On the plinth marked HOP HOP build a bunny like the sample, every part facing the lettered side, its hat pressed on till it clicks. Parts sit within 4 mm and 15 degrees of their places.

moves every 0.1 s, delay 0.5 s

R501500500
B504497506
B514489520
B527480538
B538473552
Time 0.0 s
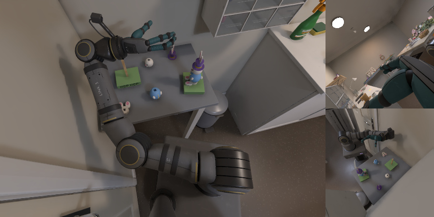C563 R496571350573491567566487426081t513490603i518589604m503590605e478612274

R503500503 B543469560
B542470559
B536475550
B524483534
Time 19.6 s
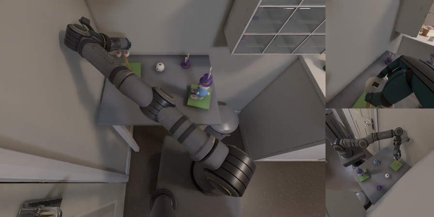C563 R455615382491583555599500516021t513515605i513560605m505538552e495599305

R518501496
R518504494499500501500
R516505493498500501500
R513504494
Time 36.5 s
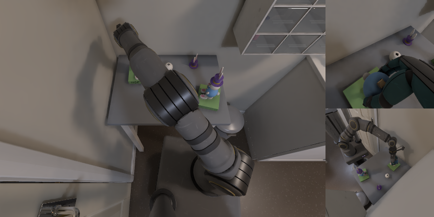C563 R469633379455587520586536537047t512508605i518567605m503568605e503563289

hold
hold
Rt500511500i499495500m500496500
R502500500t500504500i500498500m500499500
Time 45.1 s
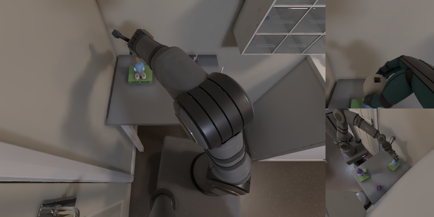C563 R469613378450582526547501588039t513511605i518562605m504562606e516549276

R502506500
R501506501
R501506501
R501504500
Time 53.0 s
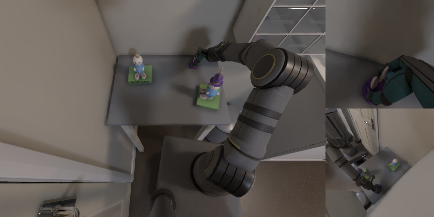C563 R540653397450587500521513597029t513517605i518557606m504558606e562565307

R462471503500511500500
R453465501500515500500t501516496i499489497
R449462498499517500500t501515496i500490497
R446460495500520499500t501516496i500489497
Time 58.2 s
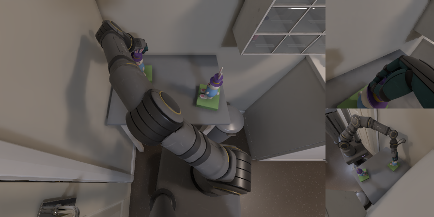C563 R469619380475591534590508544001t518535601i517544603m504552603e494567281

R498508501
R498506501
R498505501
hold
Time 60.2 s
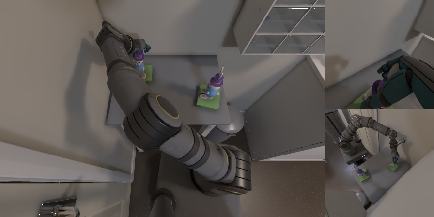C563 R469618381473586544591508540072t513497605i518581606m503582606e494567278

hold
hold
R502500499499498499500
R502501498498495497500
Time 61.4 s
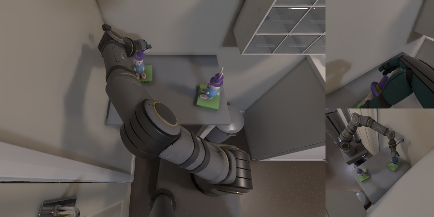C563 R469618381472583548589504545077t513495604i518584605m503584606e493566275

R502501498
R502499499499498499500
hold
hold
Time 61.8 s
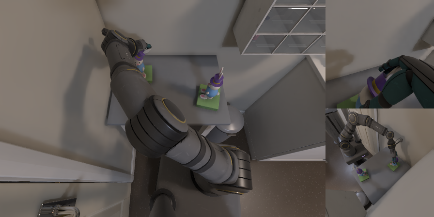C563 R470619378474590535580500560077t513495604i518584605m503584606e496562275

hold
hold
Rt500502500i500498500
Rt500506500i500494500m500496499
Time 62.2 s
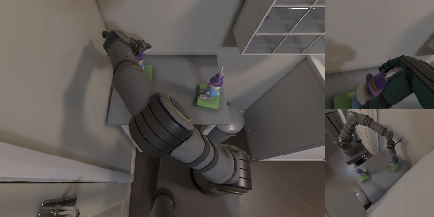C563 R471620377476592530575498566077t513495604i518584605m503584606e498561275

Ri500494500m500496500
Rt500505500i500494500m500495500
Rt500505500i500494500m500495500
Rt500506500i500494500m500495500
Rt500505500i500494500m500495500
Rt500505500i500494500m500495500
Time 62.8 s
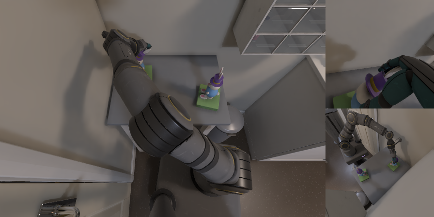C563 R471619377476592530575498566070t513498604i518579605m503582605e498561275

Rt500505500i500494500m500495500
Rt500505500i500495500m500495500
Rt500505500i500495500m500495500
Rt500504500i500495500m500495500
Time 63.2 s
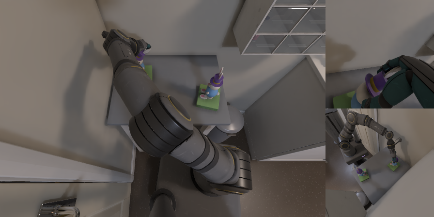C563 R471619377476592530575498566057t513505604i518572605m503576605e498561275

Rt500504500i500496500m500495500
Rt500504500i500496500m500495500
Rt500504500i500496500m500495500
Rt500504500i500496500m500495500
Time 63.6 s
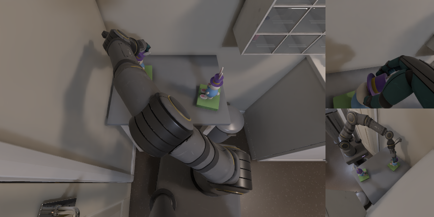C563 R471619377476592530575498566045t513510604i518566605m503570605e498561275

Rt500504500i500496500m500495500
Rt500504500i500496500m500495500
Rt500504500i500496500m500495500
Rt500504500i500496500m500495500
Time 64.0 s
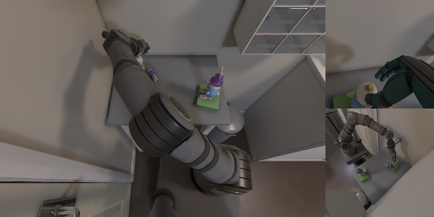C563 R471619377476592530575498566035t513515604i518560605m503564605e498561275

Rt500505500i500496500m500495500
Rt500505500i500496500m500495500
Rt500505500i500496500m500495500
Rt500505500i500495500m500495500
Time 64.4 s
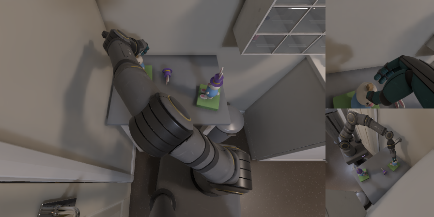C563 R471619377476592530575498566025t513519604i518555605m503558605e498561275

Rt500505500i500495500m500495500
Rt499505500i500495500m500495500
Rt499505500i500495500m500495500
Rt500505500i500496500m500495500
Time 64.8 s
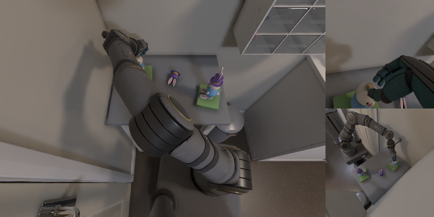C563 R471619377476592530575498566014t513525605i518551605m503552605e498561275

Rt500505500
Rt500502499i500498499m500499499
Rt501507498i500495498m500498499
Rt501510496i499493497m500497498
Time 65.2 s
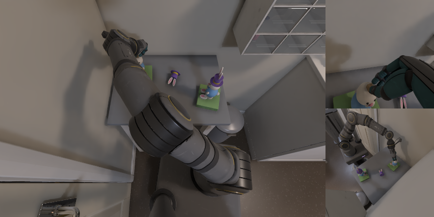C563 R471619377476592530575498566003t513530605i518545605m503546606e498561275

Rt501505499i499497499m500499500
Rm500499500
hold
Rt501504499i500496499
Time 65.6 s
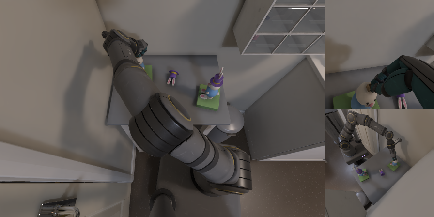C563 R471619377476592530575498566000t512534605i518542605m503542605e498561275

hold
hold
Rt501503499i500497499
hold
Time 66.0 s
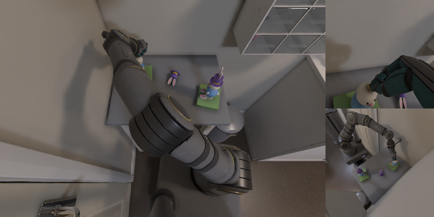C563 R471619377476592530575498566000t512535604i517543606m503541605e498561275

Rt500503499i500498499
hold
hold
Rt501503499
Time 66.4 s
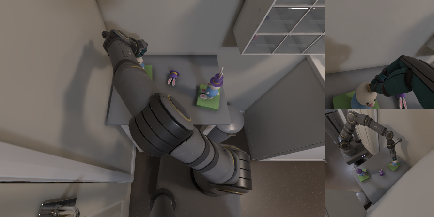C563 R471619377476592530575498566000t512534605i518542605m503541605e498561275

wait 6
Ri500501500
hold
hold
hold
hold
hold
Rt500503498
hold
hold
R506493501498495498500
R512487501495491496500t500495501i501510503m500509502
R518485504493486494500t500478502i502526503m499524503
R521489507491483493500t500468501i503535502m500532501
R523493510491481492500t501472499i500526499m500529498
R524495512491481491500i499519497
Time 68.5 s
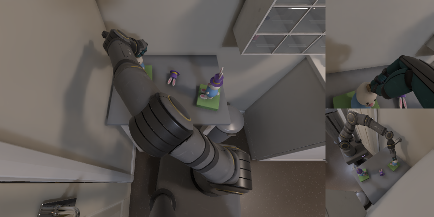C563 R471619377476592530575498566000t512533604i518540605m503541605e498561275

R523497512492481490500i498511497
R523499513493481489500i499508497
R522500513494481489500t500499500
R521501512494481489500t500501500i500502497
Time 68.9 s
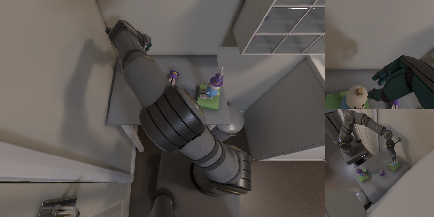C563 R476615378479596520564499577032t511516606i519560609m503561608e504557277

R520502512495481489500i500501499
R519503511495481488500
R519504510496481488500
R518504510497481488500
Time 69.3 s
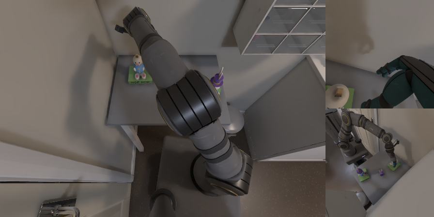C563 R484615382488599505544501590065t512500604i518577608m503578605e510555283

R518504510498481488500
R517505509499481488500
R516505508499481487500
R516506508500481487500
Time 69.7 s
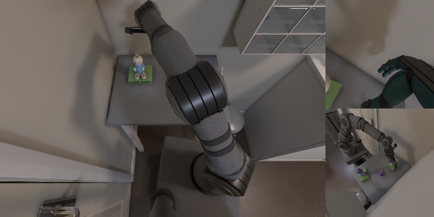C563 R491615386502600497522502598066t512501604i518579605m503579605e513555287

R516506507501481487500
R516507507502481488500
R515507506503481488500
R515508506503481488500
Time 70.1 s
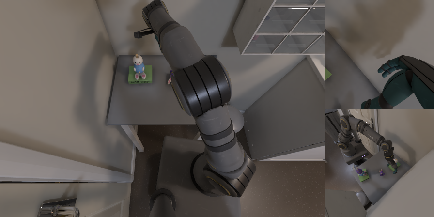C563 R498617389519598497498504600065t512501604i518579606m503579605e515555291

R514509504504481488500
R514510504504481488500
R513512502505481488500
R513513501506481489500
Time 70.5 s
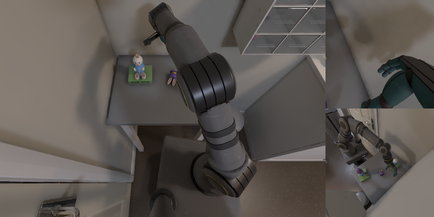C563 R504619392534594504475505597065t512501604i518579606m503579605e517555292

R513514498507481490500
R512515495507481490500
R509517491508481490500
R506519486508481490500
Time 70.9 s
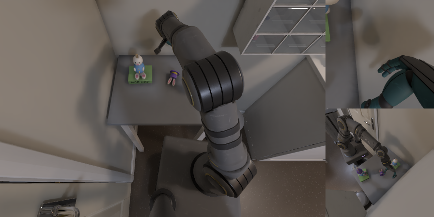C563 R509622394546587518454506588065t512501604i518579606m503579605e520554292

R503521479509481491500
R500522472509481492500e478501482
R494522463510481493500e475502477
R491521455511481493500
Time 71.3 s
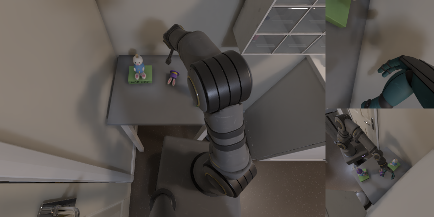C563 R514627395551578536435508576065t512501604i518579606m503579605e522552290

R487521448510483494500
R485520446509485495500
R485517452507490496500
R488514461504494497500
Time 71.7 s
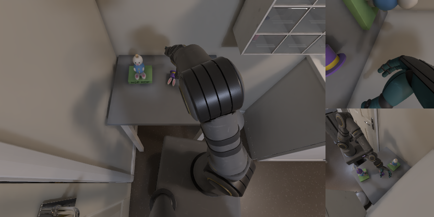C563 R514634389548567556419509559065t512501604i518579606m503579605e517552285

R492509476
R497504489500499500500
hold
R501500501
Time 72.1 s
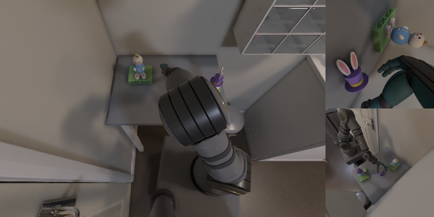C563 R510642372538556574409509541065t512501604i518579606m503579605e509552276

hold
R501501502t500504500i500498500m500497500
R503505509500500499500i500499500m500499500
R506510517499501498500t500509500i500496500m500497500
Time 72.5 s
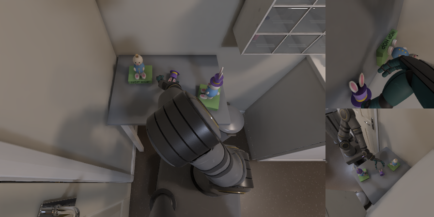C563 R506645361536552578407510536065t512501604i518579606m503579605e506553270

R508514523499501497500t500501500m500497500
R509515524498501497500t500505500
R508514521t500497500
R507512518499500499500
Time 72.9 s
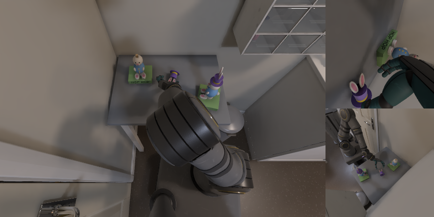C563 R506645361535552578407509536063t512502604i518578606m503577605e506553271

R506508513
R505505509
R503502504
R502501502
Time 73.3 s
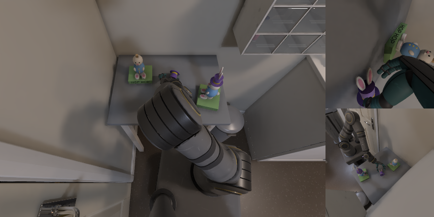C563 R509650369538552577408513537055t513507604i518574606m503575605e502558277

hold
hold
hold
Rt500504500i500498500m500497500
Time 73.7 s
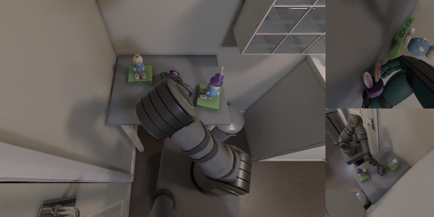C563 R510653373538552576408514537057t512504604i518574606m503574605e500562283

Rt500506500i500496500m500495500
Rt500506500i500496500m500495500
Rt500505500i500496500m500495500
Rt500505500i500496500m500495500
Ri500495500m500495500
Rt500504500i500495500m500495500
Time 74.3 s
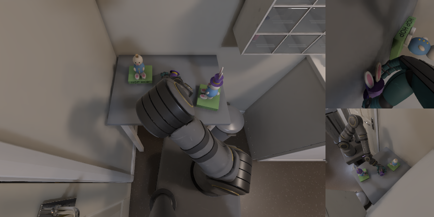C563 R510654374538552576408514537055t512506604i518573605m503573605e500563283

Rt500504500i500495500m500495500
Rt500504500i500494500m500495500
Ri500494500m500495500
Rt500504500i500494500m500495500
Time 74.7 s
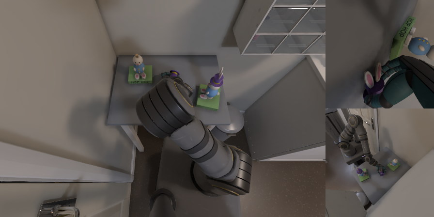C563 R510654374538552576408514537043t513512604i518568606m503567605e500563283

Ri500494500m500495500
Rt500499500i500494500m500501500
Rt500507499i500495499m500498499
Rt501517496i500491497m501495498
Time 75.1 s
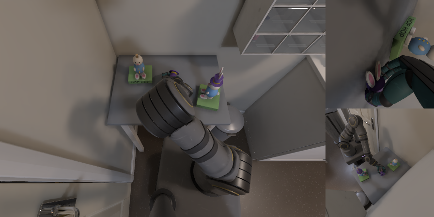C563 R510654374538552576408514537032t513517604i518562606m503560605e500563283

Rt502524493i499488495m501493497
Rt502522494
Rt502522494i499486496m500492498
hold
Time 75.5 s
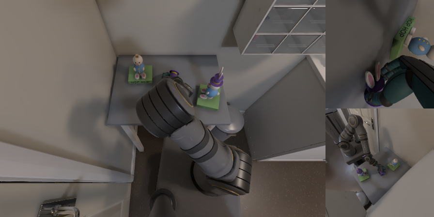C563 R510654374538552576408514537029t513516605i518557606m503558605e500563283

hold
R500494499496506501500
R498489497493512503500
R496485495490516505500
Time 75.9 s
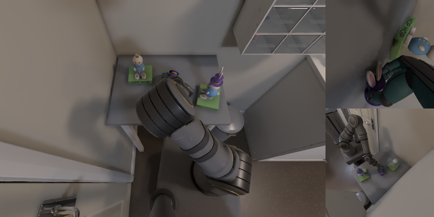C563 R510654374538552576408514537026t513519604i517556605m504558605e500563283

R495484495489518506500
R495483496489519506500
R494482496489519507500
R493483497489519508500
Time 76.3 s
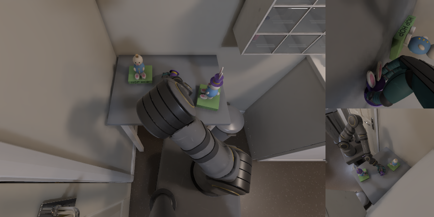C563 R511653373541554574409515540026t513518604i518556605m503557605e500562283

R493483498490519508500
R493483500490519508500
R493484500491519509500
R494484502492519510500
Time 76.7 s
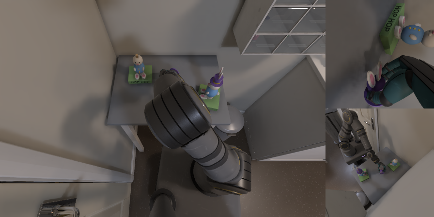C563 R509647371551566555419515557026t513518604i518556605m503557605e505556277

R494485503493519511500
R494485504493519511500
R495486504493519511500
R495486505494519511500
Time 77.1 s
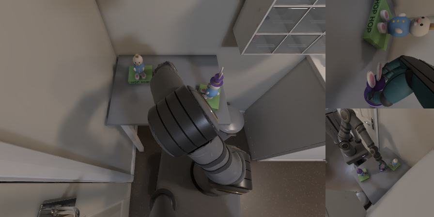C563 R506642370555577534433516573026t513518604i518556605m503557605e506554274

R495487505495519512500
R494487505496519512500
R494487506497519512500
R494487506497519512500
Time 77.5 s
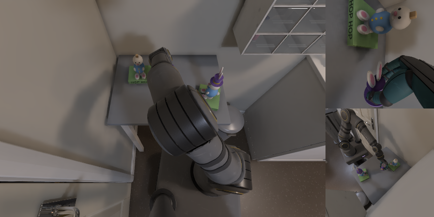C563 R503637370549586513450515585026t513518604i518556605m503557605e506554274

R495488507498519513500
R496488507499519513500
R495489506500519513500
R495488506501519513500
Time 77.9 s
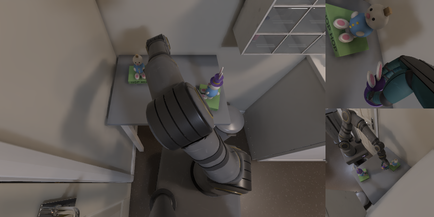C563 R501632371537593497470515594026t513518604i518556605m503557605e505555276

R494489506501519513500
R494489507502519513500
R494489507503519513500
R494489506504518513500
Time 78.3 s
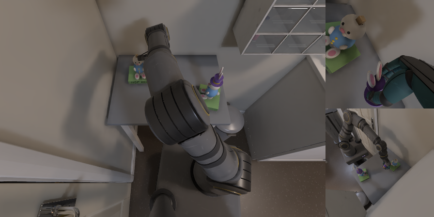C563 R498628373520597488491514599026t513518604i518556605m503557605e505556278

R494489506504518512500
R494489506505519512500
R493489506505519512500
R492489506506519511500
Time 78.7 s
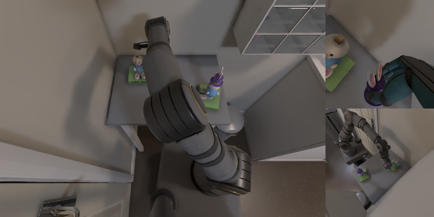C563 R495624375501599487512513598026t513518604i518556605m503557605e504557279

R492490506507519511500
R491490506508519510500
R491489506508519510500
R490489506509519509500
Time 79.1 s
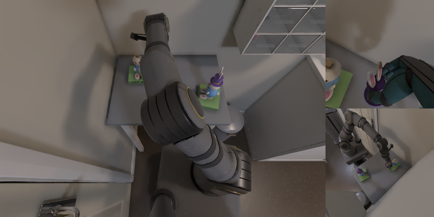C563 R491620377484598494533511594026t513518604i518556605m503557605e503558278

R489489505509519509500
R487490505510518508500
R486490504510518508500
R484491503511519507500
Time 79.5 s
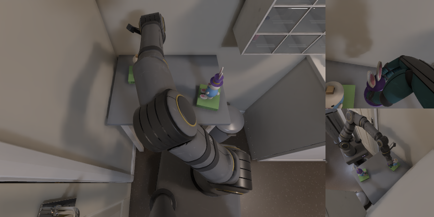C563 R487617380471595508553509584026t513518604i518556605m503557605e500559276

R484492501512519507500
R482494498512519506500e477532488
R481496495512519505500
R481499492512519504500
